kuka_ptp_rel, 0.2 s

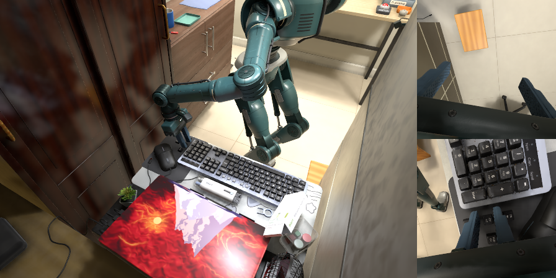R joints 74 50 123 97 -74 -91 8, 54 -602 25, 32 12 -94, 35 -94 -1, 23. L joints -43 136 29 109 116 -60 40, 432 279 189, 0 0 -100, 0 100 0, 110. Torso joints 358. Base. Camera 615 -993 753, -51 46 -72, 67 74 0

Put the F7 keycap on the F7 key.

R: GRIP(12.0)
